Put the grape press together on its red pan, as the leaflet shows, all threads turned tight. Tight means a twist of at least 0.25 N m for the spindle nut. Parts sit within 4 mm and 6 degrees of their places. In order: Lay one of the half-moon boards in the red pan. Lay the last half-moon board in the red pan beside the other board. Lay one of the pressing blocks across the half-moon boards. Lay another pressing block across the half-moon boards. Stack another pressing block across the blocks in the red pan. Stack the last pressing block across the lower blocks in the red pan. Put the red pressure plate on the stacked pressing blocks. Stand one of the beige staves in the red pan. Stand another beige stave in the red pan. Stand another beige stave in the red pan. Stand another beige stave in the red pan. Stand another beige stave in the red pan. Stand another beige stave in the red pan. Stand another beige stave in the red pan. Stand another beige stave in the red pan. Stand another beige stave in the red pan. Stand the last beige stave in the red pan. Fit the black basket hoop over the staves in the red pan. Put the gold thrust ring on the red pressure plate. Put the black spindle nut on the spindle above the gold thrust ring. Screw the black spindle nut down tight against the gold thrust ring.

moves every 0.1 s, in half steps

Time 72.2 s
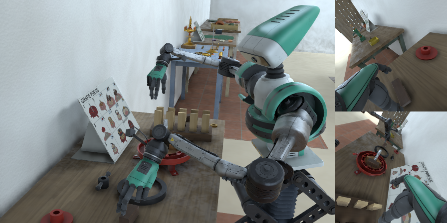C518 R499622676502600500461500408095t515491624i524601626m506603625r490540566l478539559e584593711 L482657497481598508536500593096t515511623i524395625m507395625r490459566l479461560e575622473

R498508530503494501500 L493518509498482501500
hold
L500500500500498500500
hold
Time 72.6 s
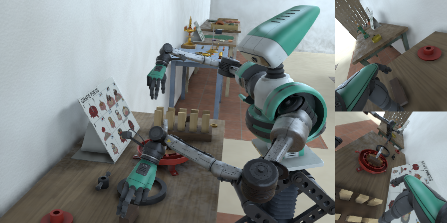C518 R499623678501600500462501407095t515491624i524601626m506603625r490540566l478539559e584593711 L482658497481598506531500595096t515511623i524395625m507395625r490459566l479461560e572624476

hold
hold
R499502498
hold
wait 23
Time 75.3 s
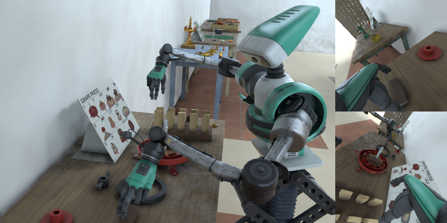C518 R499623678501600501462501407095t515491624i524601626m506603625r490540566l478539559e584593711 L482658497481598506531500595096t515511623i524395625m507395625r490459566l479461560e572624476

L503514503
L506528506
L506538504
L503536501
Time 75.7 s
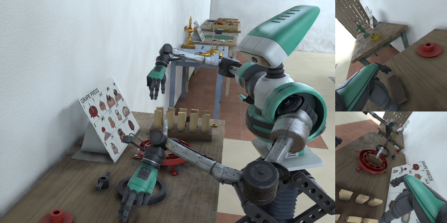C518 R499623678501600501462501407095t515491624i524601626m506603625r490540566l478539559e584593711 L483663498481598506531500595096t515511623i524395625m507395625r490459566l479461560e573626476

L502532499
L502524499
L500512500
hold
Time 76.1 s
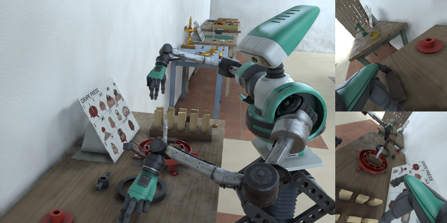C518 R499623678501600501462501407095t515491624i524601626m506603625r490540566l478539559e584593711 L483669498481598506531500595096t515511623i524395625m507395625r490459566l479461560e574627476

hold
hold
hold
hold
L502498499
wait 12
Lt500490502i500507501m500505501
Lt500484502i500513501m500511501
Lt500484501i500513500m500512500
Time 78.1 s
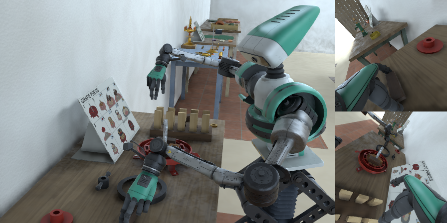C518 R499623678501600501462501407095t515491624i524601626m506603625r490540566l478539559e584593711 L483668498481598506531500595086t515503625i523403626m507400626r490459566l479461560e574627476

Lt500489500i500511500m500511500
Lt500503500i500498500m500511500
Lt501492501i500503501m500501500r500500499l500500499
Lt501482501i500506501m500502500r500500497l500500497
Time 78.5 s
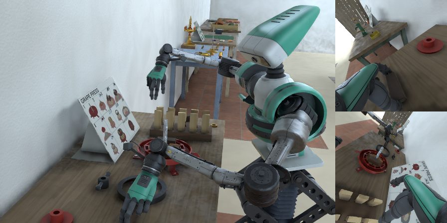C518 R499623678501600501462501407095t515491624i524601626m506603625r490540566l478539559e584593711 L483668498481598506531500595078t515501624i524407626m507409626r490459566l479461559e574627476

Lt501473499i499511500m499504499l501500497
Lt501478499m499508499r500500497
Lt501480499m500509499r500500497l501499498
Li500512501l500500498
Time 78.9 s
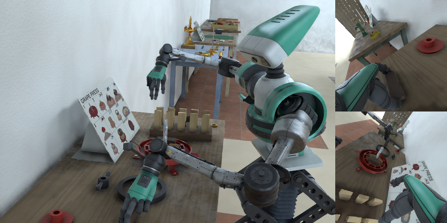C518 R498623678501600501462501407095t515491624i524601626m506603625r490540566l478539559e584593711 L483668498481598506531500595075t515496625i523407625m506406625r490460561l479460556e574627476

Lr500500497l500500498
L500494500r500500497l500500498
L501470504500502500500e496486495
L503444514500506500500r500499498l500499498e493478492
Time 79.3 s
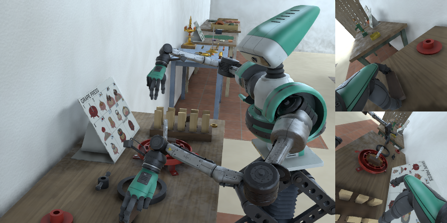C518 R498623678501600501462501407095t515491624i524601626m506603625r490540566l478539559e584593711 L483664499481598506532500595075t515496625i524407625m507406625r491460558l479460553e574626476

L508432533500516500500
L514436557502526499500
L519442582500536500500i499512501r499499498l500499499
L524452602500544500500
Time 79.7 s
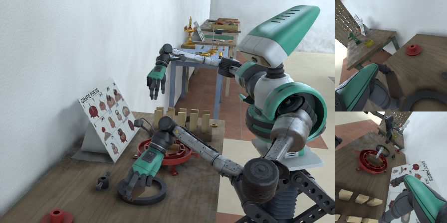C518 R499623678501600501462501407095t515491624i524601626m506603625r490540566l478539559e584593711 L486652513482598510552500586075t515496625i524407626m507406625r490458557l478459552e572623475

L526464612500550500500e484496510
L527474616502550499500e481498513
L527480616502552499500e480504520
L528484618502552499500e475508526
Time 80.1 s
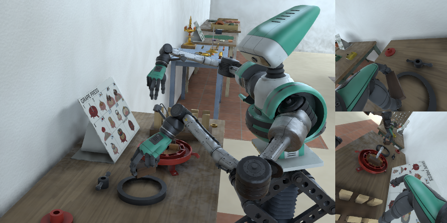C518 R499623678501600501462501407095t515491624i524601626m506603625r490540566l478539559e584593711 L492646537488598516579500561075t515496625i524407626m507406625r490458556l478458551e568623478

L528488618500552500500e472506529
L526492618500552500500e472508534
L526492618503552501500e469508539
L528496618503550501500e468508541
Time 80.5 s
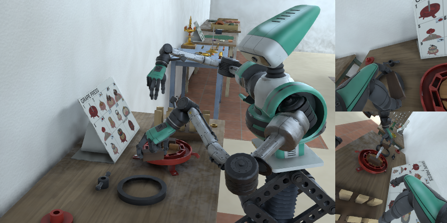C518 R499623678501600501462501407095t515491624i524601626m506603625r490540566l478539559e584593711 L498645563494598520596500527075t515496625i524407626m507406625r490458556l478458551e562625486

L528498618500550500500e466508546
L525500616500550500500e468506552
L524506608502546499500e472508551
L521512594502538499500e478508546
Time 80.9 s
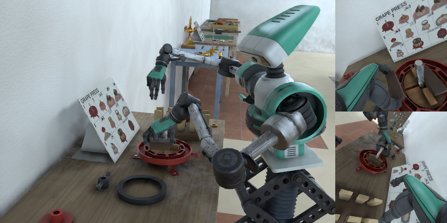C518 R499623678501600501462501407095t515491624i524601626m506603625r490540566l478539559e584593711 L504646587502598520600500492075t515496625i524407626m507406625r490458556l478458551e555626497

L517522570503526501500e488510536
L511526549503516501500
L506520523
L503506508500502500500
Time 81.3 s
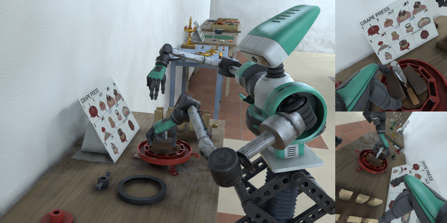C518 R499623678501600501462501407095t515491624i524601626m506603625r490540566l478539559e584593711 L506650595504598520598500482075t515496625i524407626m507406625r490458556l478458551e553628502

L500498500
hold
hold
hold
L503502501504500499500
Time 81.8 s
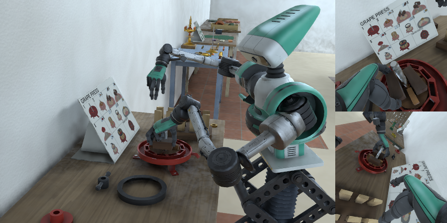C518 R499623678501600501462501407095t515491624i524601626m506603625r490540566l478539559e584593711 L506650596504598520598500482075t515496625i524407626m507406625r490458556l478458551e553628503

L503506503506498498500
L503508503
L503510503503498501500
L503512503
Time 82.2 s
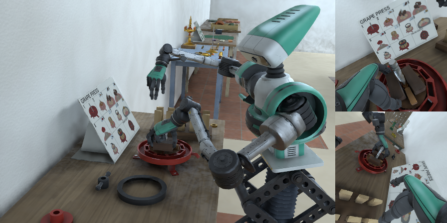C518 R499623678501600501462501407095t515491624i524601626m506603625r490540566l478539559e584593711 L507652596504597523599500483075t515496625i524407626m507406625r490458556l478458551e554630502

L501514502
L500512500
L500510500
L501506497
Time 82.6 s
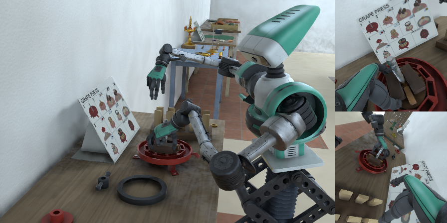C518 R499623678501600501462501407095t515491624i524601626m506603625r490540566l478539559e584593711 L507654597504597523599500483075t515496625i524407626m507406625r490458556l478458551e555631502

hold
hold
L500502500
R499500504500502500500t500497499i500504499m500503500 Lt501485500i499509500m499507500r500499500
R498506524499514498500 Lt500495500i500503500m500502500
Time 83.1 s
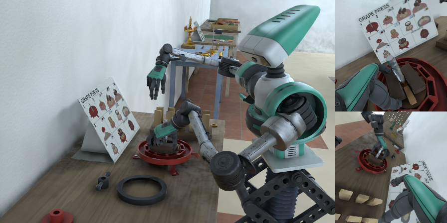C518 R498623679501600500461501408096t515490624i524603625m506604625r490540566l478539559e584593711 L507654596504597523599500483075t515497625i524407625m507406625r490458556l478458551e555631502

R497516550499528496500 Lt500501500i500499500m500499500r500501500
R496526578499542496500 Lt500501500i500499500m500498500r500501500
R495532593496552495500 Lt500501500i500498500m500498500
R492536601496560495500 Lt500502500i500498500m500498500
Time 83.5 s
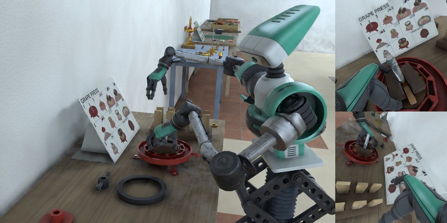C518 R498629695505600497433501426096t515488623i524605625m506605625r490540566l478539559e590591712 L507655596504597523599500483080t515499624i524404625m507404625r490459556l478458551e555631502

R485538599496562495500 Lt500507500i500494500m500495500r500500501l500501501
R475540590495564498500 Lt500509500i500496501m500494500r500501502l500502504
R463542579495566498500 L500494500i500496500r500501506l500501503
R450542567493568498500 L499474498r500501504l501502504
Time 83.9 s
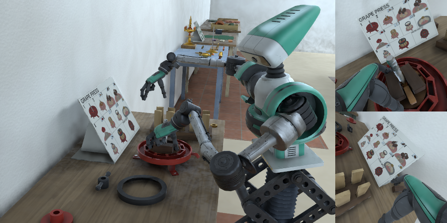C518 R492638714505599491406502465096t515488623i524605625m506605625r490540566l478539559e593591712 L507654596504597523599500483094t515508624i524399626m507398625r490460560l478460555e555631502

R438542552493568498500 L499450492500504500500t500501500r500500503l501502503
R426544535494566500500 L494438472497514499500r500500502l501501503
R416542522494564502500e445520488 L489438446496524499500i500496499r500500502
R407542506494564502500e431518480 L483442419492534503500r500500502
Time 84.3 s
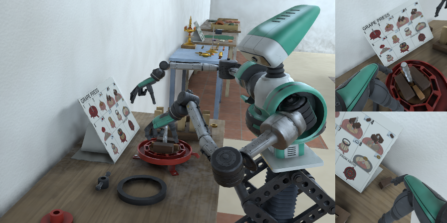C518 R476648721500599484401502513096t515488623i524605625m506605625r490540566l478539559e584595711 L506642589506598520596500471095t515509624i524400626m507398625r490460563l479461558e554626498

R401536496494562502500 L481444401491542503500r500500502l500500501
R405538490495556504500 L480448390491548503500r500500502l500500501
R416536490497548503500 L478454387491550505500r500500502l500500501
R435534492499538503500 L478460387492550507500
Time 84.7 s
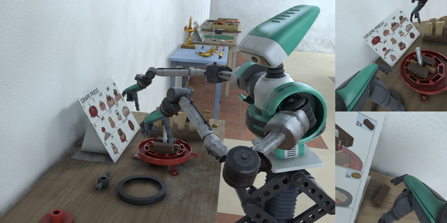C518 R457656720492598482413502549096t515488623i524605625m506605625r490540566l478539559e567600704 L501631565508599511580500440096t515509624i524398625m507398625r490460566l478461559e561618483

R454530491499528503500 L480462386492550507500
R475518494 L482464385492552507500
R490506497501504502500 L480468386492550507500
L481472394495546508500
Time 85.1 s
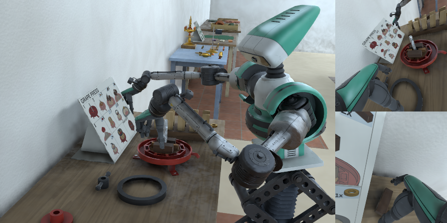C518 R453659720490598483418501557096t515488623i524605625m506605625r490540566l478539559e561602699 L497624541504600503553500415096t515509624i524398625m507398625r490460566l478461559e567613475

L485478405495542508500e508478487
L488486426496534508500
L491496446498524505500
L496500472497514503500
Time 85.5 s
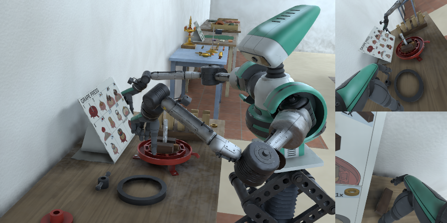C518 R453659720490598483418501557096t515488623i524605625m506605625r490540566l478539559e561602699 L494622526500600501533501406096t515509624i524398625m507398625r490460566l478461559e568610473

hold
hold
hold
L500500500
R500502500
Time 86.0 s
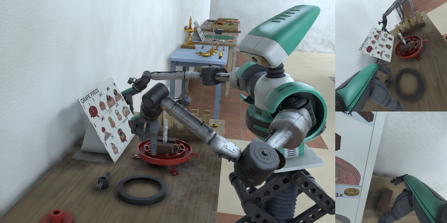C518 R453659720490598483418501557096t515488623i524605625m506605625r490540566l478539559e561602699 L494622526500600500532500405096t515509624i524398625m507398625r490460566l478461559e568610473

R499514503502500499500
R497528503502502499500
R499538503
R500538500
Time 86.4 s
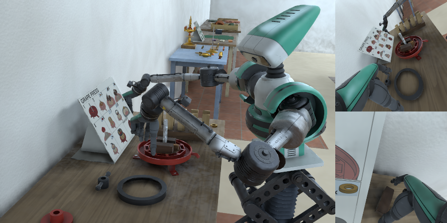C518 R452664720490598484418501557096t515488623i524605625m506605625r490540566l478539559e560604698 L494622526500600500532500405096t515509624i524398625m507398625r490460566l478461559e568610473

R501532502
R501522502
R502512499
hold
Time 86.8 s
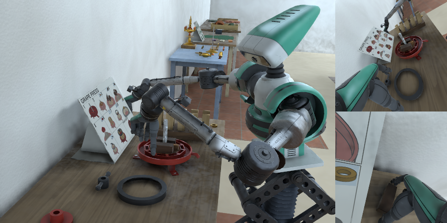C518 R452669720490598484418501557096t515488623i524605625m506605625r490540566l478539559e559606697 L494622526500600500532500405096t515509624i524398625m507398625r490460566l478461559e568610473

hold
hold
Rt500510501i500493501m500495500
R500498500500498500500t500515501i500488501m500489500
Rt500515501i500488500m500488500
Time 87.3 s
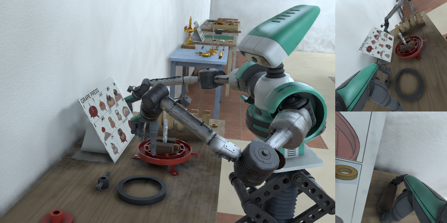C518 R452669720490598484418501557086t515497624i523597626m506600625r490540566l478539559e559606697 L494622526500600500532500405096t515509624i524398625m507398625r490460566l478461559e568610473

Rt500512500i500490500m500488500
Rt500502500i500501500m500493500
Rt500509501i500498501m500499500r500500499l500500499
Rt500518500i500494501m500496500r500500497l501500497
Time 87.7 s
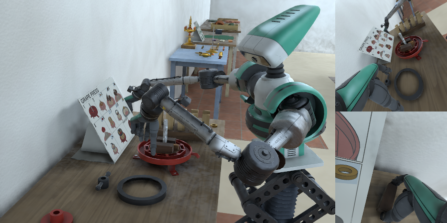C518 R452669720490598484418501557076t515502624i524594626m506594625r490540565l478539559e559606697 L494622526500600500532500405096t515509624i524398625m507398625r490460566l478461559e568610473

Rt501524499i499490500m500492499
Rt501522499m500490499r500500497l501501497
Ri499488500m500489499r500500497l501500498
Rl500500498
Rr500500497l500500498
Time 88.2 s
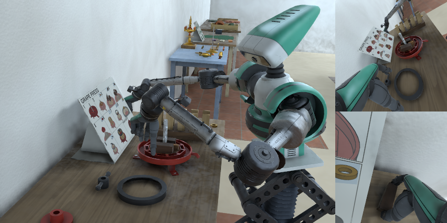C518 R452669720490598484418501557075t515504625i524594625m507594625r490540561l479540555e559606697 L494622526500600500532500405096t515509624i524398625m507398625r490460566l478461559e568610473

R500494500
R500464500r500501497l500501498
R500426500
R503394497e512460517
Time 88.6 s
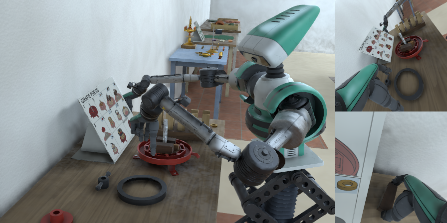C518 R452662720490598484418501557075t515504625i524593625m507594625r490540558l479541553e560603698 L494622526500600500532500405096t515509624i524398625m507398625r490460566l478461559e568610473

R506376494500498500500r500501499l500501498e514456516
R509370490500494500500e516460514
R514372486500490500500e515464512
R521376482500486500500m499490500r499501499
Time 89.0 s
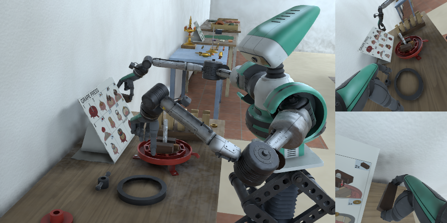C518 R454636718490598484416500554075t515504625i524593625m507594625r490541557l478541551e564595702 L494622526500600500532500405096t515509624i524398625m507398625r490460566l478461559e568610473

R529380475500482500500
R540392464500476500500
R551406454499470498500
R561432446499462498500
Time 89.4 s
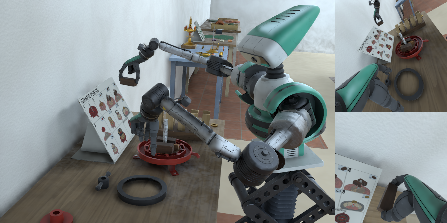C518 R462613711493598482408500540075t515504625i523594625m506594625r490542556l478542551e569590705 L494622526500600500532500405096t515509624i524398625m507398625r490460566l478461559e568610473

R569460439499458498500
R577486432499454498500
R581504424499448498500
R578512415497444499500
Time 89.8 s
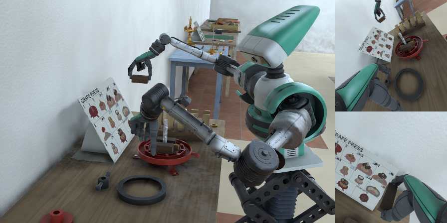C518 R477609697499598481400501508075t515504625i523594625m506594625r490542556l478542551e581590710 L494622526500600500532500405096t515509624i524398625m507398625r490460566l478461559e568610473

R570516407497444499500
R561516399499442498500
R551516394499442496500
R539516390497442497500
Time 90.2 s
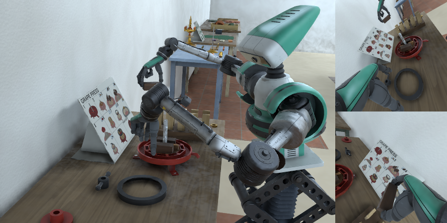C518 R491612676508598483406501467075t515504625i523594625m506594625r490542556l478542551e587591711 L494622526500600500532500405096t515509624i524398625m507398625r490460566l478461559e568610473

R529516385497442499500
R519516381497442499500e451498488
R507516378499444498500
R496516378499446498500
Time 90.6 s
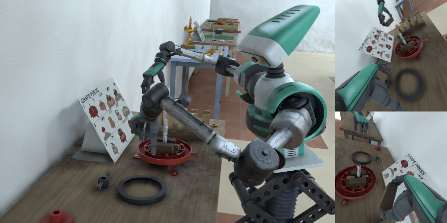C518 R495615652515598487427502431075t515504625i523594625m506594625r490542556l478542551e577591708 L494622526500600500532500405096t515509624i524398625m507398625r490460566l478461559e568610473

R489520376497448499500
R487524377497448499500
R491532380498450501500e416508443
R499546390498456501500
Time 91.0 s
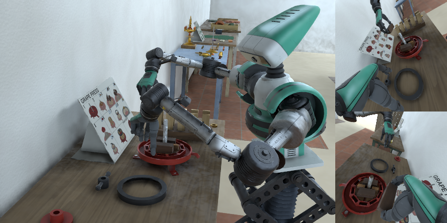C518 R493621626520598493459502409075t515504625i523594625m506594625r490542556l478542551e558593698 L494622526500600500532500405096t515509624i524398625m507398625r490460566l478461559e568610473

R506560404498462501500
R517574428500472500500
R523578451500482500500
R524568472498490501500
